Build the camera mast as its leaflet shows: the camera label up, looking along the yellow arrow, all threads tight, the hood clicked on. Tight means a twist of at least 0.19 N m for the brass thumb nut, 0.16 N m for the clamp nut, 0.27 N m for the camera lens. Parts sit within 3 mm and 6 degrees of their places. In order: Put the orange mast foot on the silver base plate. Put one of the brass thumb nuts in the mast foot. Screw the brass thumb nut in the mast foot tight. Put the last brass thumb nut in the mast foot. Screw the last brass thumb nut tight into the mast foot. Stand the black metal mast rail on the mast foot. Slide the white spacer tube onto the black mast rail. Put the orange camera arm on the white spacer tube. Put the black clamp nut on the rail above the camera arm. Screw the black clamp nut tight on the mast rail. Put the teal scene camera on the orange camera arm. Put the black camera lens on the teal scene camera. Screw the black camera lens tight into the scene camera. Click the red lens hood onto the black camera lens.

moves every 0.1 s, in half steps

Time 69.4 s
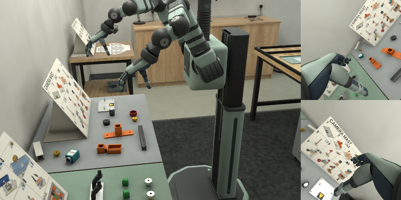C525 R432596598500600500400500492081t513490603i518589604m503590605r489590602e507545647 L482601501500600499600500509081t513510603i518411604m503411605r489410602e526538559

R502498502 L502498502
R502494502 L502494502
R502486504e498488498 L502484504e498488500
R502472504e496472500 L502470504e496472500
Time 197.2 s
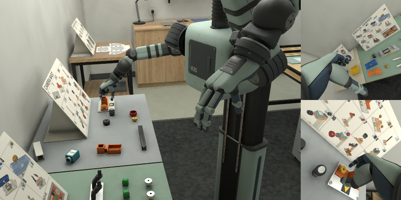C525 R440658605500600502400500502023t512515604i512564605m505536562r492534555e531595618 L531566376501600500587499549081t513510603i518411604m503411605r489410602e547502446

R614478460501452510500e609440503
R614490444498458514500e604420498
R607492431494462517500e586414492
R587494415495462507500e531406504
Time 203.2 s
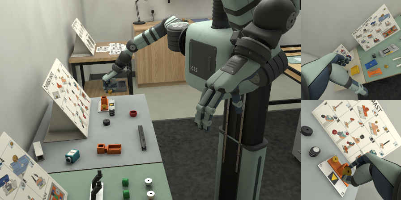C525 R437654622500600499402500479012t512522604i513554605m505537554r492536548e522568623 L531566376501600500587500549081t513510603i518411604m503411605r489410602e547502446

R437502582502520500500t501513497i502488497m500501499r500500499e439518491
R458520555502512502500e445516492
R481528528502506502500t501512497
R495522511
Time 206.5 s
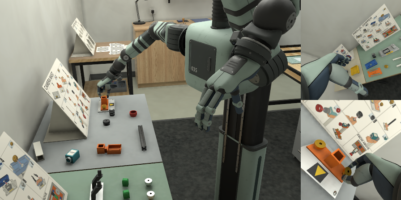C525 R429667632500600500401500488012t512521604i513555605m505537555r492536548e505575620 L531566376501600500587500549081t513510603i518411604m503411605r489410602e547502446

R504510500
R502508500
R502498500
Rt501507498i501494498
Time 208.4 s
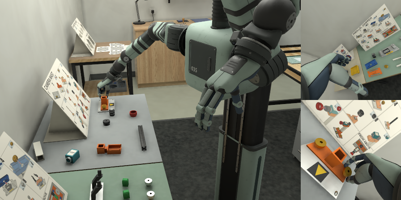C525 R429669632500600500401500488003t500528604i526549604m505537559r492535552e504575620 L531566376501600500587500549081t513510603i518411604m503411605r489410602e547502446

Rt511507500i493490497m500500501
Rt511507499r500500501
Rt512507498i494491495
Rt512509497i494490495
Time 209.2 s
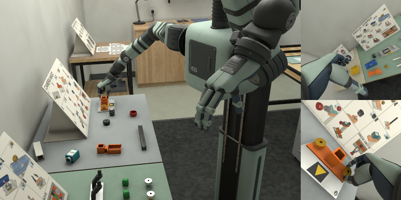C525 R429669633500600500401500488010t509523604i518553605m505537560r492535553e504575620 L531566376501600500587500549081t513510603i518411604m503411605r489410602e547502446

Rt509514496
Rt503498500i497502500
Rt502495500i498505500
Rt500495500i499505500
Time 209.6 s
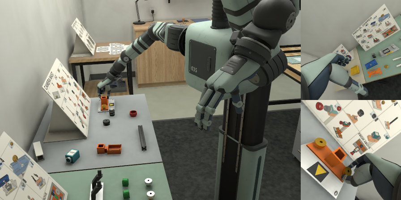C525 R429669632500600500401500488014t514520604i512556605m505537561r492535553e504575620 L531566376501600500587500549081t513510603i518411604m503411605r489410602e547502446

Rt495497500i504503500
Rt489501500i511499500
Rt485505500i515495500
Rt487507500i512494500
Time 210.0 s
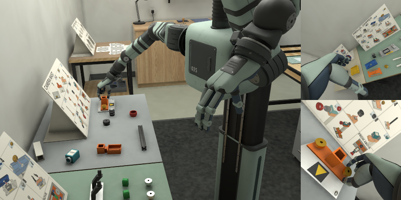C525 R429669632500600500401500488016t505519604i522557605m505537561r492535553e504575620 L531566376501600500587500549081t513510603i518411604m503411605r489410602e547502446

Rt495509500i504492500
Rt504512499i496489498
Rt510514498i492486496
Rt512509499
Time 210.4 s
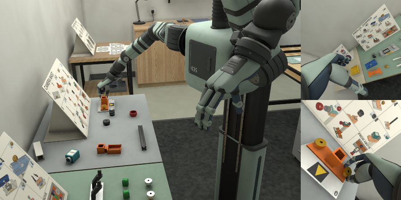C525 R429669632500600500401500488002t501528604i525549605m505537561r492535553e504575620 L531566376501600500587500549081t513510603i518411604m503411605r489410602e547502446

hold
Rt511507499i494490496
Rt511508497i493490495
Rt512509497
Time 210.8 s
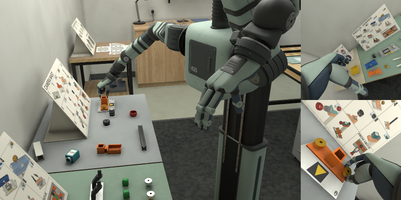C525 R429669632500600500401500488006t503525605i523550605m505537561r492535553e504575620 L531566376501600500587500549081t513510603i518411604m503411605r489410602e547502446

Rt512511496i494489495
Rt512512496i495489495
Ri495488495
R504496498t509514496
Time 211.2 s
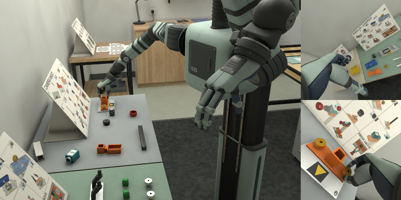C525 R429669633500600500401500488010t511522604i516553605m505537561r492535553e504575620 L531566376501600500587500549081t513510603i518411604m503411605r489410602e547502446

Rt504499500i497501500
Rt502496499i499504500
Rt501495499i499505500
Rt498496500i502504500
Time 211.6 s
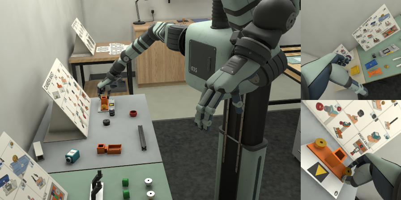C525 R429669632500600500401500488015t514519604i513557605m505537561r492535553e505575620 L531566376501600500587500549081t513510603i518411604m503411605r489410602e547502446

Rt492499500i508501500
Rt486503500i513497500
Rt485507500i514493500
Rt491508500i508492500
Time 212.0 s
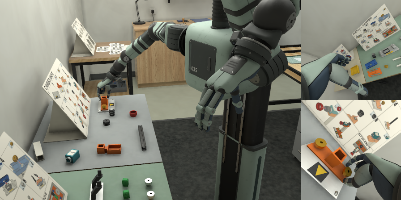C525 R429669632500600500401500488014t502520604i525556605m505537561r492535553e505575620 L531566376501600500587500549081t513510603i518411604m503411605r489410602e547502446

Rt501511500i500490499
Rt508514499i493487497
Rt511514498i492486495
Rt511508499i493490496
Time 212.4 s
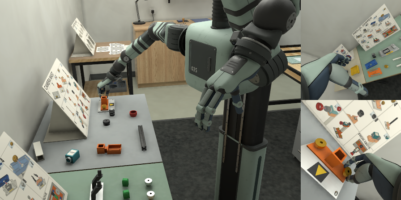C525 R429668632500600500401500488002t501528604i525548605m505537561r492535553e505575620 L531566376501600500587500549081t513510603i518411604m503411605r489410602e547502446

Rt512507499i494491496
Rt512507498i493491495
Rt512509497i494490495
Rt512511496i494490495
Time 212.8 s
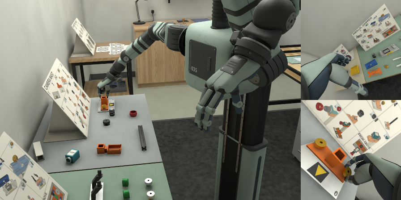C525 R429669632500600500401500488007t505524604i522551605m505537561r492535553e504575620 L531566376501600500587500549081t513510603i518411604m503411605r489410602e547502446

Rt512512496i494489495
Ri494488495
Rt510514496
Ri499487496
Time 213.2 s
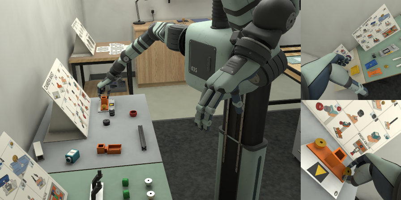C525 R429669632500600500401500488011t512522605i514553605m505537561r492535553e504575620 L531566376501600500587500549081t513510603i518411604m503411605r489410602e547502446

Rt502498499i498503500
Rt501495499i499505500
Rt499495500i500505500
Rt494497500i505503500
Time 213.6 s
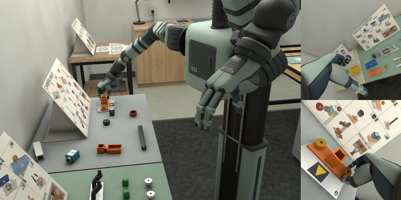C525 R429668632500600500401500488016t515518604i513557605m505537561r492535553e505575620 L531566376501600500587500549081t513510603i518411604m503411605r489410602e547502446

Rt487501500i511499500
Rt484506500i514494500
R502498500t488508500i510493500
Rt497510500i503491499
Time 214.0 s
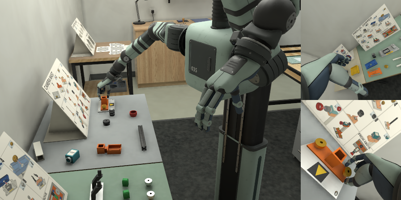C525 R429669632500600500401500488012t499521604i526554605m505537561r492535553e505575620 L531566376501600500587500549081t513510603i518411604m503411605r489410602e547502446

Rt506513499i496488497
Rt511514499i493486496
Rt512508499i494490496
Ri494490496
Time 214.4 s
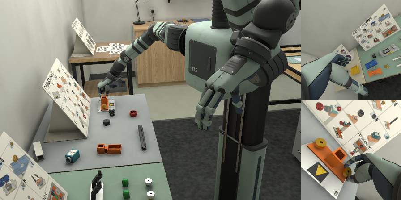C525 R429669632500600500401500488002t501528604i525548605m505537561r492535553e504575620 L531566376501600500587500549081t513510603i518411604m503411605r489410602e547502446

Rt512507498i493491496
Rt512508498
Rt512510497i493490495
Rt512511496i494489495
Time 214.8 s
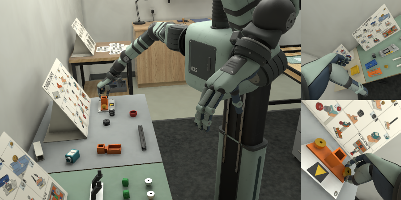C525 R429669632500600500401500488007t505524605i522551605m505537561r492535553e504575620 L531566376501600500587500549081t513510603i518411604m503411605r489410602e547502446

Rt512512496i494489495
Ri495488495
Rt509514496
Rt503499500i497502500
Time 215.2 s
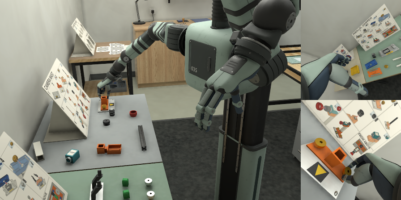C525 R429669632500600500401500488011t513522605i513553605m505537561r492535553e504575620 L531566376501600500587500549081t513510603i518411604m503411605r489410602e547502446

Rt502496499i499504500
Rt501495499i500505500
Rt497496500i503503500
Rt490499500i509501500
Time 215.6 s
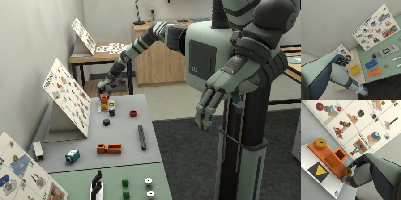C525 R429669632500600500401500488017t514518604i513558605m505537561r492535553e505575620 L531566376501600500587500549081t513510603i518411604m503411605r489410602e547502446

Rt485504500i514496500
Rt485507500i513494500
Rt493509500i507492500
Rt502512500i498489498
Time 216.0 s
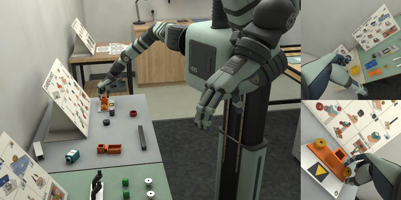C525 R429669632500600500401500488010t498523604i528553605m505537561r492535553e504575620 L531566376501600500587500549081t513510603i518411604m503411605r489410602e547502446

Rt510514499i493486496
Rt512509499i492488496
Rt512507499
Ri493491496
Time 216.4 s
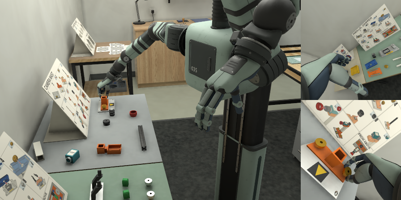C525 R429669632500600500401500488004t502527604i525549605m505537561r492535553e504575620 L531566376501600500587500549081t513510603i518411604m503411605r489410602e547502446

Rt511509498
Rt511510497i494490495
Rt512511496i494490495
Rt512512496i494489495
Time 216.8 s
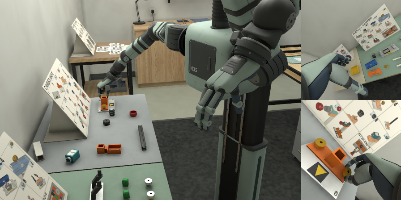C525 R429669632500600500401500488008t506524605i520552605m505537561r492535553e504575620 L531566376501600500587500549081t513510603i518411604m503411605r489410602e547502446

Ri495488495
Rt509514496
Rt504499499i497501500
Rt502497499i498503500
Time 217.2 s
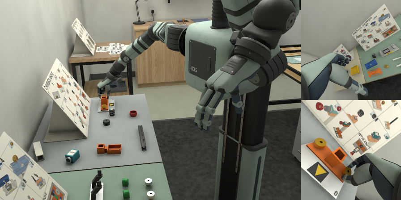C525 R429669632500600500401500488011t513522605i514554605m505537561r492535553e504575620 L531566376501600500587500549081t513510603i518411604m503411605r489410602e547502446

Rt501495499i498505500
Rt499496500i501504500
Rt493498500i507502500
Rt487503500i513498500
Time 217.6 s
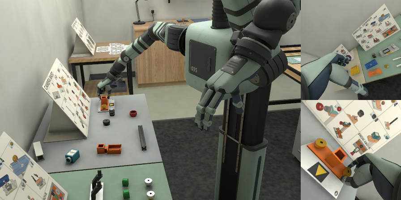C525 R429669632500600500401500488018t513517604i515558605m505537561r492535553e505575620 L531566376501600500587500549081t513510603i518411604m503411605r489410602e547502446

Rt485507500i514494500
Rt490508500i509493500
Rt499510500i501490499
Rt507513499i494487497
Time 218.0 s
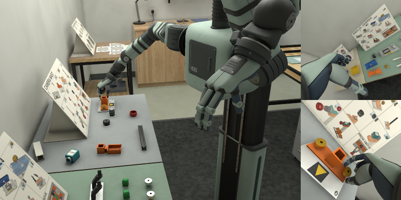C525 R429669632500600500401500488007t499525604i528551605m505537561r492535553e504575620 L531566376501600500587500549081t513510603i518411604m503411605r489410602e547502446

Rt511514498i492486495
Rt511508499i493490496
Rt512508499
hold
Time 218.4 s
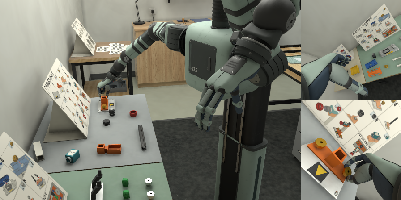C525 R429669632500600500401500488004t502526604i524549605m505537561r492535553e504575620 L531566376501600500587500549081t513510603i518411604m503411605r489410602e547502446

Rt512509497i494490495
Rt512510497i493490495
Rt512511496
Rt511513496i494488495
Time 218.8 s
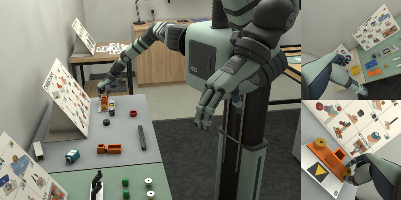C525 R429669632500600500401500488009t508523605i519552605m505537561r492535553e504575620 L531566376501600500587500549081t513510603i518411604m503411605r489410602e547502446

Rt510514495
hold
Rt503498500i497502500
Rt502495500i498505500
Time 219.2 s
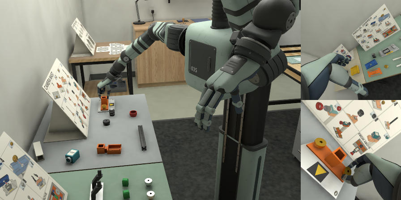C525 R429669633500600500401500488011t514522604i514554605m505537561r492535553e504575620 L531566376501600500587500549081t513510603i518411604m503411605r489410602e547502446

Rt500495500i498505500
Rt496497500i504503500
Rt488501500i510500500
Rt485505500i515495500
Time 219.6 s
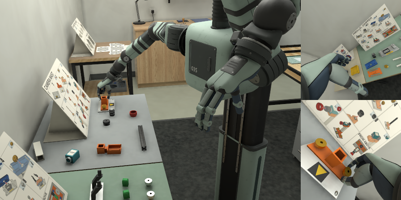C525 R429669632500600500401500488018t510517604i516558605m505537561r492535553e505575620 L531566376501600500587500549081t513510603i518411604m503411605r489410602e547502446

Rt486507500i512494500
Rt495509499i505492499
Rt505512499i497488498
Rt511514498i492486496
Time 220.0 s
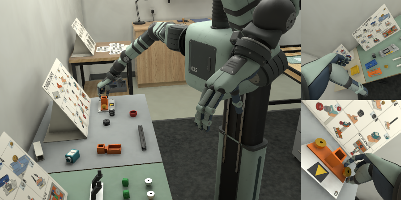C525 R429669632500600500401500488004t499526604i527550604m505537561r492535553e504575620 L531566376501600500587500549081t513510603i518411604m503411605r489410602e547502446

Rt512509500
Rt511507499
Rt512508499i494490496
Rt512509497i494490495
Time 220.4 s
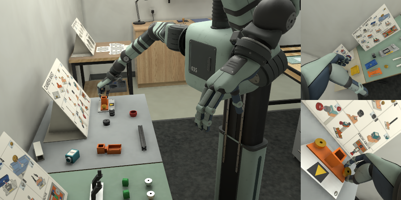C525 R429668632500600500401500488005t502526604i524549605m505537561r492535553e504575620 L531566376501600500587500549081t513510603i518411604m503411605r489410602e547502446

Rt512510497i493490495
Rt512511496i493490495
Rt512512496i493489495
Rt511513496
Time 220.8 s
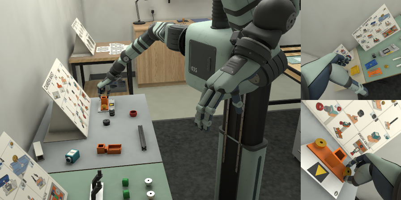C525 R429669632500600500401500488010t508523604i518553605m505537561r492535553e504575620 L531566376501600500587500549081t513510603i518411604m503411605r489410602e547502446

Rt510514496
Rt504499500i497501500
Rt503497500i498504500
Rt502495500i498505500
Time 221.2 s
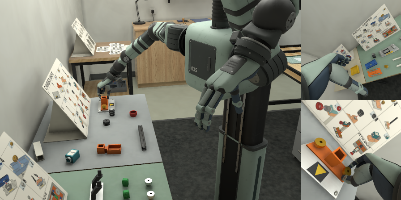C525 R429669633500600500401500488013t513520605i513556605m505537561r492535553e505575620 L531566376501600500587500549081t513510603i518411604m503411605r489410602e547502446

Rt499496500i502504500
Rt492499500i508501500
R502500500t486503500i514496500
Rt485507500i514493500
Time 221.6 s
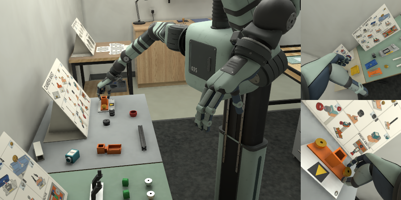C525 R429669632500600500401500488017t507518605i520558605m505537561r492535553e504575620 L531566376501600500587500549081t513510603i518411604m503411605r489410602e547502446

Rt491508500i508492500
Rt500511499i499490498
Rt509514498i493487496
Rt511514498i492486496
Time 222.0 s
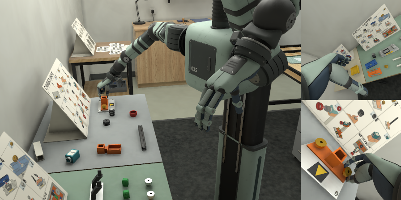C525 R429669632500600500401500488003t500527604i526548604m505537561r492535553e504575620 L531566376501600500587500549081t513510603i518411604m503411605r489410602e547502446

Rt512508499i494490497
hold
Rt512508498i493491495
Rt512509497i493491495
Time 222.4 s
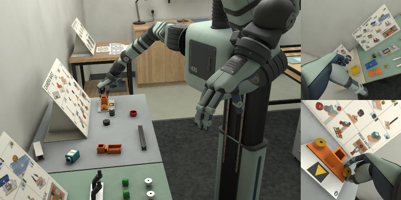C525 R429669632500600500401500488004t503526605i524549605m505537561r492535553e504575620 L531566376501600500587500549081t513510603i518411604m503411605r489410602e547502446

Rt512510497i492490495
Rt512511496
Rt512513495i495488495
hold
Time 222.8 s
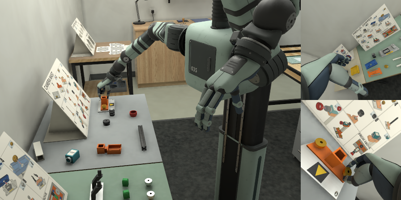C525 R429669632500600500401500488010t509522604i516553605m505537561r492535553e504575620 L531566376501600500587500549081t513510603i518411604m503411605r489410602e547502446

hold
Rt503498500i498503500
Rt502495500i498505500
Rt500495500i499505500
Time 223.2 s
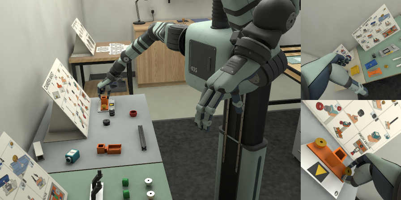C525 R429669632500600500401500488014t514520604i513556605m505537561r492535553e504575620 L531566376501600500587500549081t513510603i518411604m503411605r489410602e547502446

Rt494497500i505503500
Rt487501500i511499500
Rt484506500i514494500
Rt488508500i510493500
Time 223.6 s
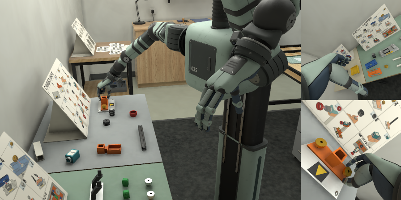C525 R429669632500600500401500488016t503519604i523557605m505537561r492535553e504575620 L531566376501600500587500549081t513510603i518411604m503411605r489410602e547502446

Rt497510500i503491499
Rt507513499i496488497
Rt511514498i492486495
Rt512508499i494490497
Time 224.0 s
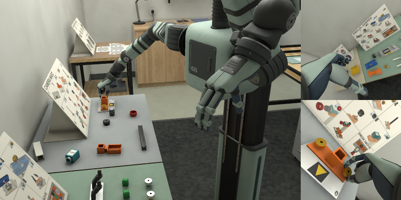C525 R429669632500600500401500488002t501528604i526548604m505537561r492535553e504575620 L531566376501600500587500549081t513510603i518411604m503411605r489410602e547502446

hold
Rt512507498i494490496
Ri493490495
Rt512509497i493490495
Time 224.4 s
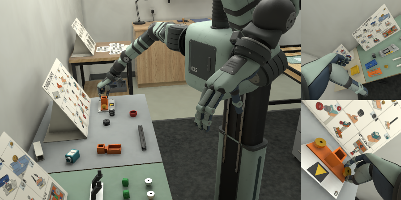C525 R429669632500600500401500488006t504525604i523550605m505537561r492535553e504575620 L531566376501600500587500549081t513510603i518411604m503411605r489410602e547502446

Rt512511496i493490495
Rt512512496i494489495
hold
Rt509514496i497487496
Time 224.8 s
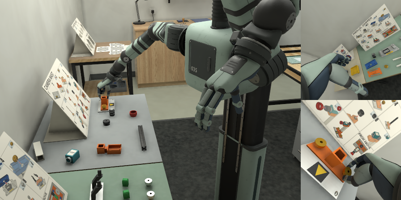C525 R429669632500600500401500488010t511522604i515553605m505537561r492535553e504575620 L531566376501600500587500549081t513510603i518411604m503411605r489410602e547502446

Rt504499500i497502500
Rt502496500i498505500
Rt501495500i499505500
Rt497496500i503503500
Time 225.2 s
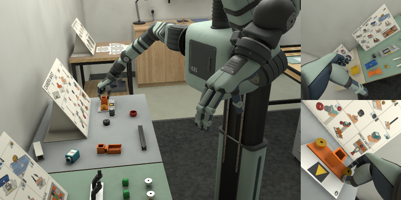C525 R429669632500600500401500488015t514519604i512557605m505537561r492535553e504575620 L531566376501600500587500549081t513510603i518411604m503411605r489410602e547502446

Rt490499500i509500500
Rt485504500i514496500
Rt485507500i513494500
Rt493509499i507492499
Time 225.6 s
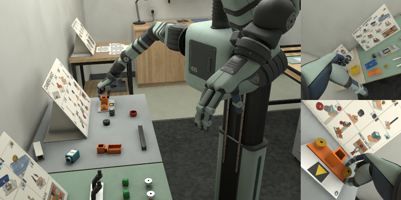C525 R429669632500600500401500488014t501520605i525555605m505537561r492535553e504575620 L531566376501600500587500549081t513510603i518411604m503411605r489410602e547502446

Rt503512499i499489498
Rt510514498i493486496
Rt513509500i493489497
Rt511507499
